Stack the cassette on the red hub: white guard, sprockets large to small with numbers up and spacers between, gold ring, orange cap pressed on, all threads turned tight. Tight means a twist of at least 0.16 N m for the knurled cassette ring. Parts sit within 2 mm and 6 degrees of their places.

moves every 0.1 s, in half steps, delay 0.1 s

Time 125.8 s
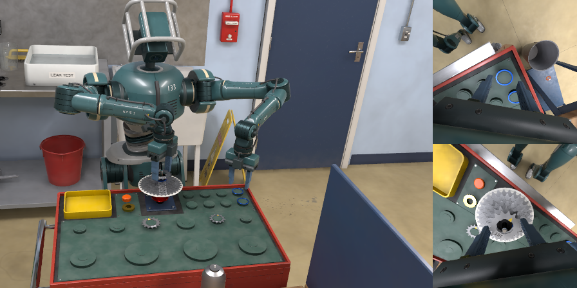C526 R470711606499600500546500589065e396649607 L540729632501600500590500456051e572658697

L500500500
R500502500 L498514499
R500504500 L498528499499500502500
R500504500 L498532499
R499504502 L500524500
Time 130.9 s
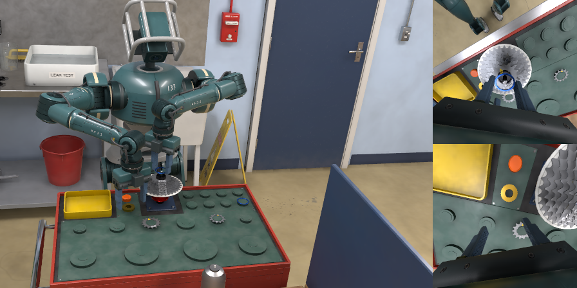C526 R450722576499600500577501563074e383657606 L471708607501600500590500456041e526645657

Le502500501
L500500500
hold
hold
L500502500
L500504500
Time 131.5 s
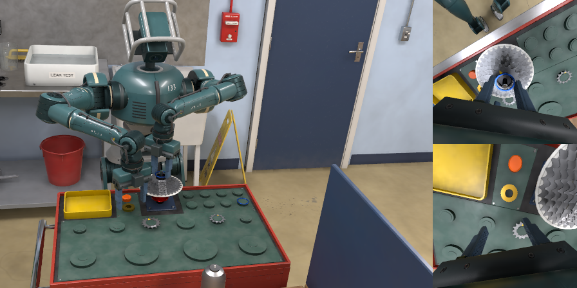C526 R450722576499600500577501563074e383657606 L472710607501600500590500456041e526645657

L500506500
L500506500
L500504500
L500504500
hold
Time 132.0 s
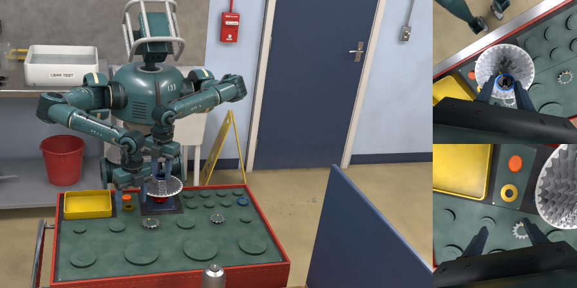C526 R450722576499600500577501563074e383657606 L471711607501600500590500456041e526646657

L500504500
hold
hold
hold
L501502498
L501506498500500500510
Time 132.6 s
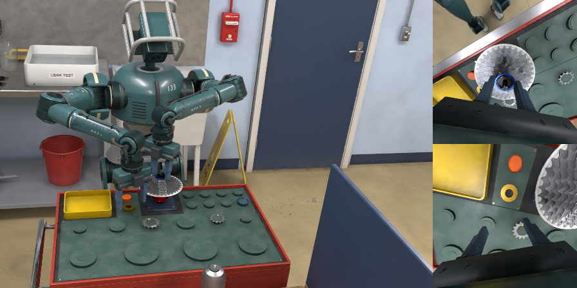C526 R450722576499600500577501563074e383657606 L471712607501600500590500456041e526646657

L500506500
hold
hold
R503500499 L500500500
R514500497 L500488500
R528502494 L502470501
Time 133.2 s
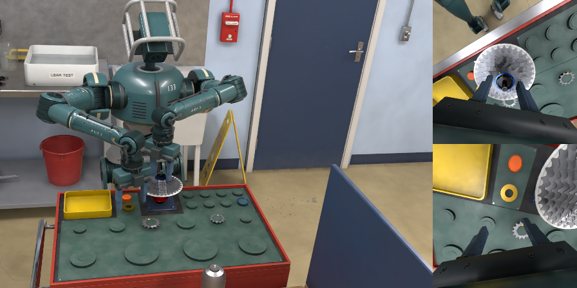C526 R451722576499600500577501563074e384657606 L472713607501600500590500456051e526646657

R549506492 L510446502500500500503
R564512487 L524432503
R564528487 L556446506e536474528
R550544488 L587470509e559484535
R528548494 L602490514e570496539
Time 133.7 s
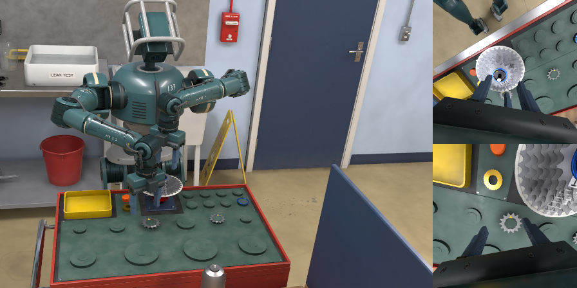C526 R464727573499600501577501563074e399662604 L480700608500600500590500456054e533640663

R510544497 L605496512e571504542
R498534499 L607498513e568506545
R498524499 L607500513e564508545
R500512500 L607500513e557510545
L602502514e551510544
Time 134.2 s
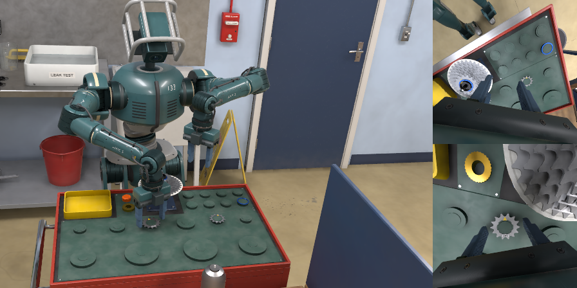C526 R466736573499600500577501563074e400666604 L508699611500600500590500456054e551642675

R500500500 L602506514
L602514514
L597534511
L587552509
L566574507e527532519
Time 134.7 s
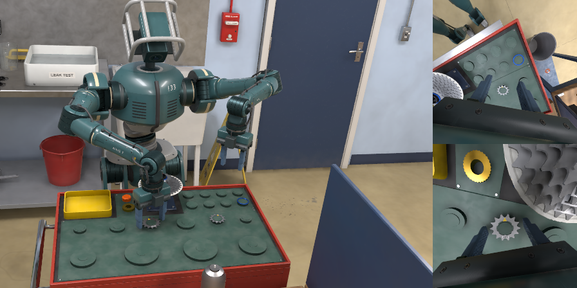C526 R466736573499600500577501563074e400666604 L534704615500600500590500456054e563649685

L547588506e521534513
L524590503e513536501
L511580500e508534497
L503560499e504526495
L500538500e502514496
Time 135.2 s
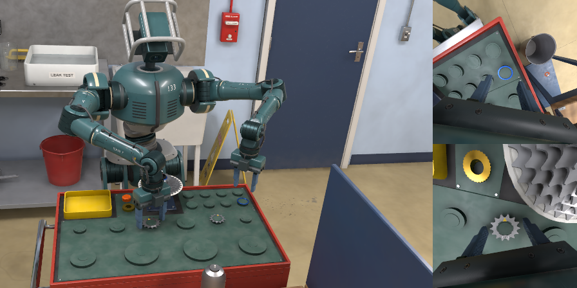C526 R466736572499600500577501563074e400666604 L543725616500600501590500456054e566657686

L500520500
hold
hold
hold
R503500499
R504500495500500500476
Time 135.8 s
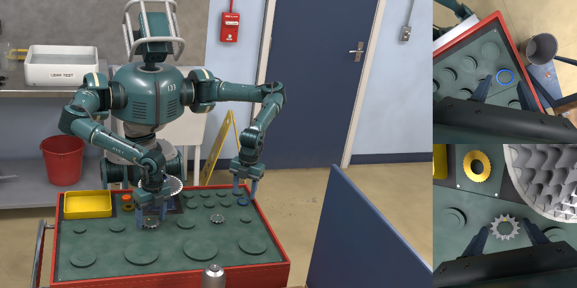C526 R466736572499600500577501563074e401666604 L543729616500600501590500456054e566658685

hold
hold
hold
R500498500
R499484502
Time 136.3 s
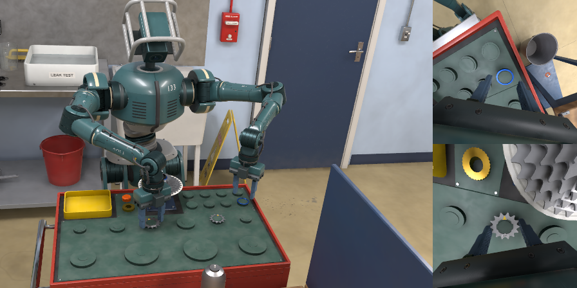C526 R467736572499600500577501563058e401666604 L543729616500600501590500456054e566658685

R500466506500502500500
R501442513500504500490
R504424523500506500500e491456507
R504406528500506500500e492448510
R504400534500508500500e493446512
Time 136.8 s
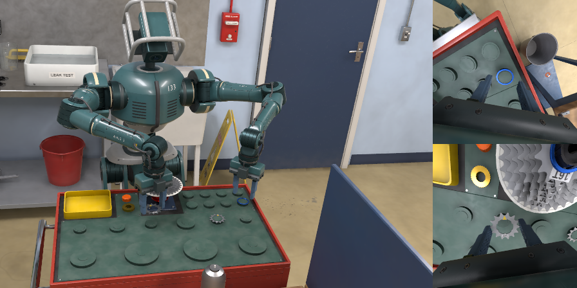C526 R467720576499600500580501561058e399657605 L543729616500600501590500456054e566658685

R503400545500510500500e492446514
R505410556502512501500e491450516
R508436575502514501500e492458514
R510460593500516500500
R508488596500518500500
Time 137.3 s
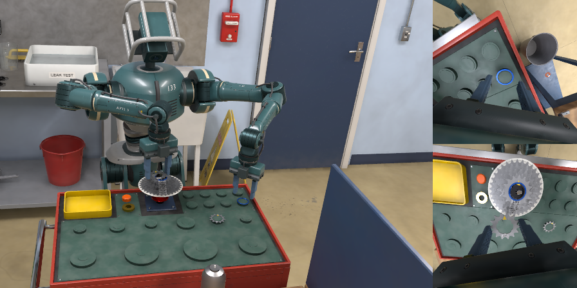C526 R469700593499600500586501551058e396645609 L543729616500600501590500456054e566658685

R507512589502518501500
R505538556502510501500
R504550523
R500548504e502514494
R500536500
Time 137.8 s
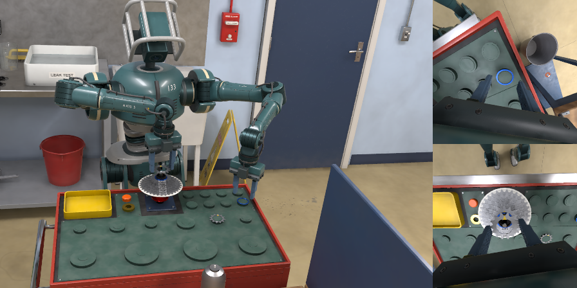C526 R470708606499600500590501543058e396646609 L543729616500600501590500456054e566658685

R500520500
hold
R500500500500502500500
hold
hold
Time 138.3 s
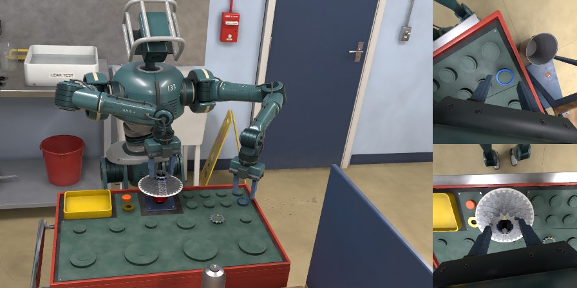C526 R470711606499600500590501543058e396647608 L543729616500600501590500456054e566658685

R500502500500498500500 L500516500
R500504500 L500530500
R500506500500498500500 L501534503
R500504500 L502524501497500501500
R502504501 L500514500
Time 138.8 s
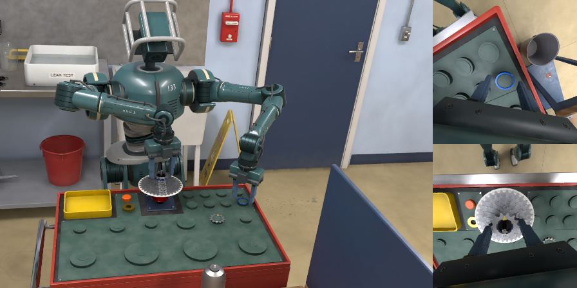C526 R470712606499600500590501544058e396647608 L543735616500600500590500456054e567661685

R504502502
R501502498
R499502497 L500500500
R497502497
R494502498
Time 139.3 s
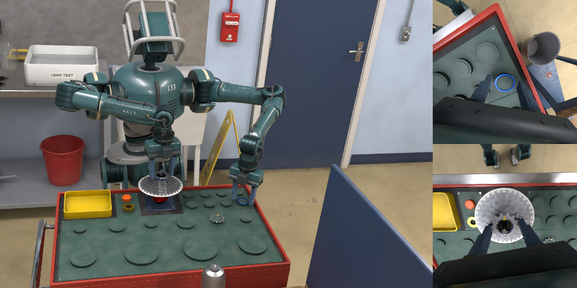C526 R470712606499600500590501544058e396647608 L543736617500600500590500456054e567661685

R497500503
R498500504
R500500500
R502502496
R501504498
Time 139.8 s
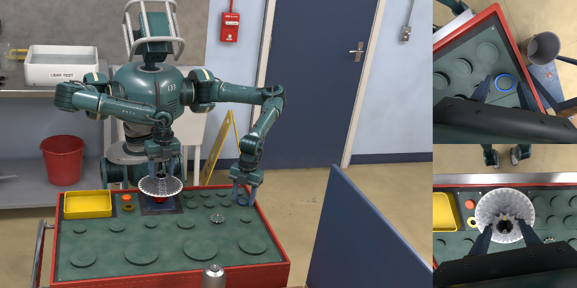C526 R470712606499600500590501544058e396648608 L543735617500600500590500456054e567661685

R500506500
R499506502
hold
hold
R500500500500500500511 L500500500500500500478
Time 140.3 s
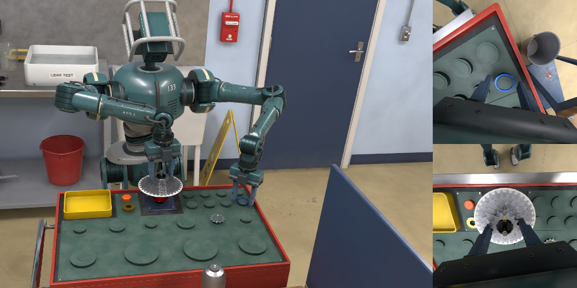C526 R470713606499600500590501544058e396648608 L543735616500600500590500456054e567661685

hold
hold
hold
R500498500500498500500 L500498500
R500488500500486500500 L500484500
R498476499500470500500 L500464500
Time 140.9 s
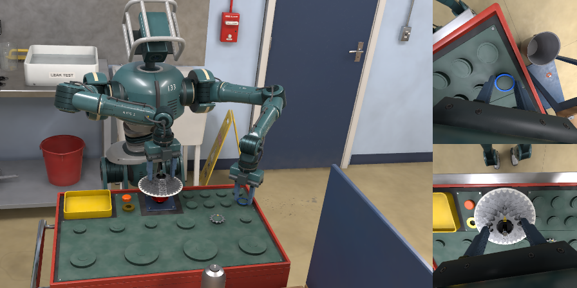C526 R470713606499600500589501545069e396648608 L543735616500600500590500456041e567661685

R491466496500446500500 L500438500
R486458492500426500485e483492504 L497416501e494462509
R475458488500412500500e475494503 L492398499e489454506
R466460484500404500500e467500502 L484394498e485454500
R455472477500402500500e460510499 L457406495503500499500e477458487
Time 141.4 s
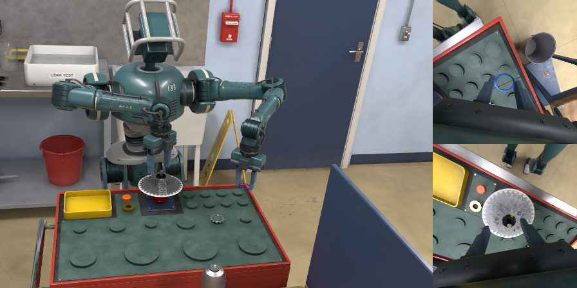C526 R466703604499600500547500588055e391647609 L542715616500600499590500456041e565651687

R449480473500400500500e452514500 L428424490e467460474
R441488470500400500500e448518500 L404448487e459466462
R436494467499402502500e445520503 L393468487e455474458
R432504466499402502500e444524505 L389484487e452480454
R432518466499402502500e441530506 L389494487e448484453
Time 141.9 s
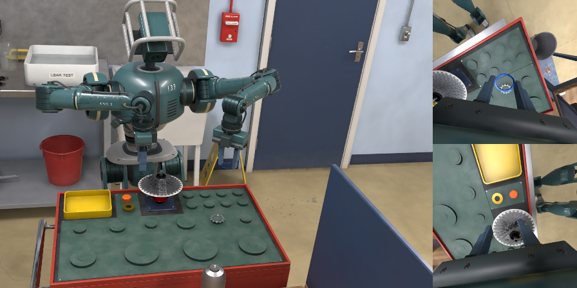C526 R451699596500600500460500592054e376652609 L520699613501600500590499456041e554643678

R434542467500404500500e443538507 L387500486e442488451
R439568471500412500500e447544509 L387502486e436490450
R455582477499436502500 L387502486e431492452
R473582487499464502500 L388502485e426494455
R490566494500484500500 L389504485e423500456
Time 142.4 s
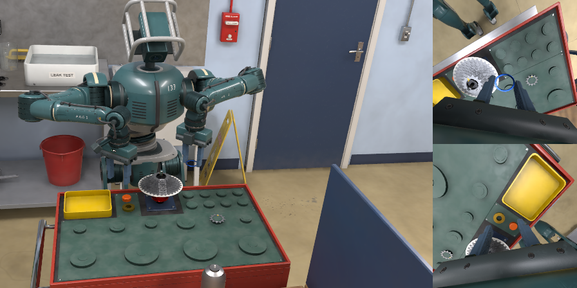C526 R436714589499600500409499542054e365663611 L491699609501600501590499456041e537640665

R496544498500494500500 L398510486e427504462
R498522499 L429530493
L465548496
L490550498
L498538499
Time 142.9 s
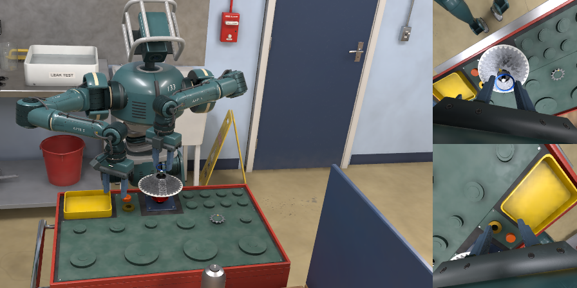C526 R435722589499600500407499537054e364665610 L472706607501600500590500456041e526644657

L500520500
hold
hold
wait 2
L500502500
L502504501
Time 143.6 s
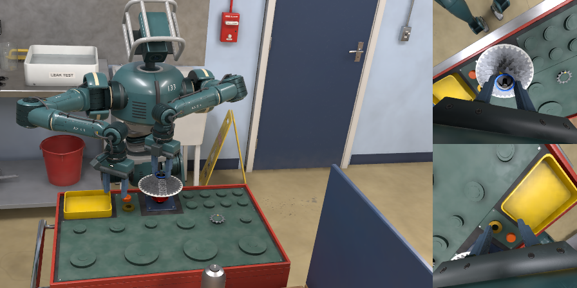C526 R435722589499600500407499537054e364665610 L472710607501600500590500456041e526645657

L502506501
L500506500
hold
L500504500
L500504500
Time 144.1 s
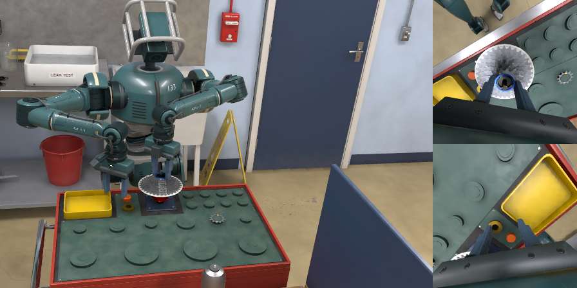C526 R435722589499600500407499537054e364665610 L472711607501600500590500456041e526646657

L500504500
hold
hold
L500502500500500500510
hold
hold
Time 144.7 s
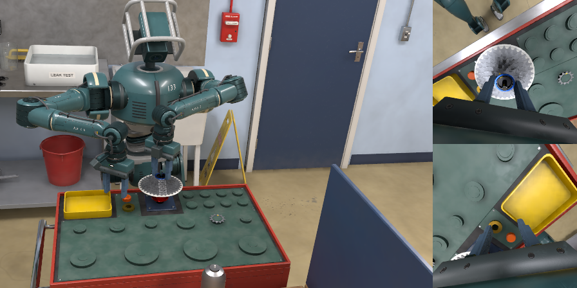C526 R435722589499600500407499537054e364665610 L472712607500600500590500456048e526646657

hold
L500492500
L500478500
L505456498500500500515e496476509
L512434496500498500500e497468514
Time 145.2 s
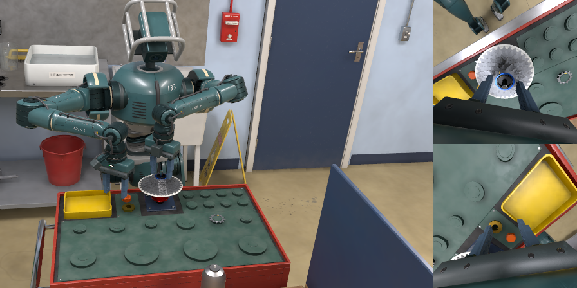C526 R435722589499600500407499537054e364665610 L472709607500600500590500456052e526644658

L534440486500494500500e509476515
L569466470500490500500e525496512
L595492457500486500500e535510510
L605500454500484500500e534514507
L602502457500484500500e528514505
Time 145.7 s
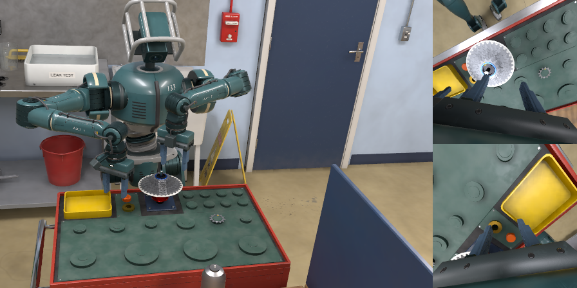C526 R435722589499600500407499537054e364665610 L488699600500600500593500464066e532643661

L599504458500484500500
L597510457500486500500
L592522460501486498500
L579538465499488497500
L563556472498490499500
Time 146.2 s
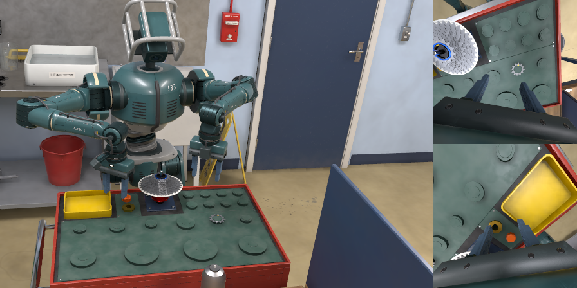C526 R435722589499600500407499537054e364665610 L513702590500600501597500477066e536650660

L545570479498494499500
L526576489500496500500e507534494
L510580496e506530496
R500500500 L501578498
L500574500
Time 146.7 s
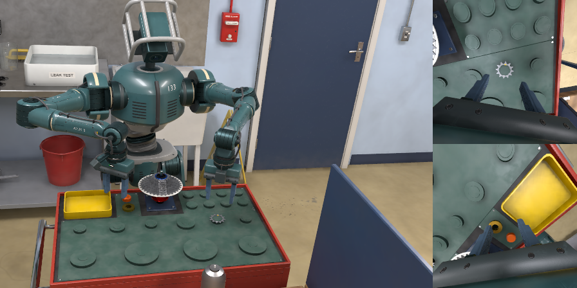C526 R435722589499600500407499537054e364665610 L521721586500600501598500481066e538660658

L500564500
L500550500
L500534500
L500520500
hold
